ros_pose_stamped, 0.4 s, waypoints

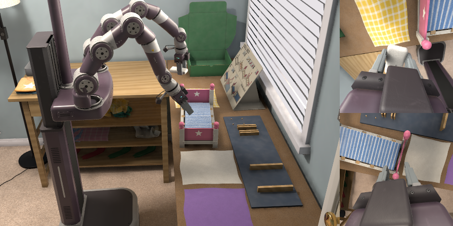R 513 -126 973, 51 8 -86, 30 -95 9, 44. L 533 306 990, 6 15 -99, -46 -87 -16, 52. Base. Camera 316 -1703 1876, 6 86 -50, 100 -8 -2
right_pose: {position: {x: 0.5135, y: -0.1261, z: 0.9729}, orientation: {x: 0.950, y: 0.162, z: 0.266, w: 0.004}}
right_gripper: {position: 0.0445}
left_pose: {position: {x: 0.5325, y: 0.3063, z: 0.9897}, orientation: {x: -0.968, y: 0.238, z: -0.011, w: 0.078}}
left_gripper: {position: 0.0522}
base: {forward: 0.0000, left: 0.0000, turn_left: 0.000}

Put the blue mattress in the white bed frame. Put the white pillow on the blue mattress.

right_pose: {position: {x: 0.5105, y: -0.1722, z: 0.9644}, orientation: {x: 0.912, y: 0.362, z: 0.180, w: 0.067}}
left_pose: {position: {x: 0.5329, y: 0.3042, z: 0.9896}, orientation: {x: -0.981, y: 0.173, z: -0.011, w: 0.085}}
left_gripper: {position: 0.0430}
